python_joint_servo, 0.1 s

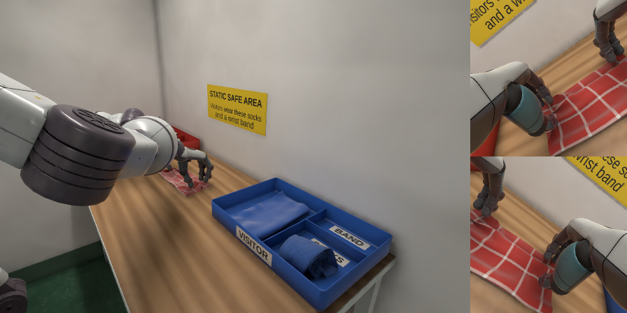R joints 59 38 -82 97 17 -55 70, 705 -83 34, 14 2 -99, 98 13 14, 35, tips 22 31 153, 31 85 155, 6 88 155. L joints 27 23 -35 99 6 -66 36, 697 105 38, 13 0 -99, -99 5 -13, 31, tips 22 -35 154, 30 -85 155, 5 -88 155. Torso joints 570. Base. Camera 294 -886 477, 56 75 -36, 80 -59 1
right.servo_j([1.034, 0.667, -1.436, 1.691, 0.291, -0.967, 1.227])
right.gripper.move(0.035)
right.move_thumb(0.022, 0.031, 0.153)
right.move_index(0.031, 0.085, 0.155)
right.move_middle(0.006, 0.088, 0.155)
left.servo_j([0.479, 0.394, -0.603, 1.727, 0.099, -1.151, 0.629])
left.gripper.move(0.031)
left.move_thumb(0.022, -0.035, 0.154)
left.move_index(0.030, -0.085, 0.155)
left.move_middle(0.005, -0.088, 0.155)
torso.move(0.570)
base.move(0.000, 0.000, 0.000)

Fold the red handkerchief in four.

right.servo_j([1.047, 0.659, -1.438, 1.673, 0.330, -0.969, 1.203])
right.gripper.move(0.060)
right.move_thumb(0.022, 0.018, 0.153)
right.move_index(0.029, 0.098, 0.154)
right.move_middle(0.005, 0.098, 0.154)
left.servo_j([0.492, 0.390, -0.604, 1.711, 0.117, -1.164, 0.620])
left.gripper.move(0.058)
left.move_thumb(0.021, -0.018, 0.153)
left.move_index(0.030, -0.097, 0.154)
left.move_middle(0.006, -0.097, 0.155)
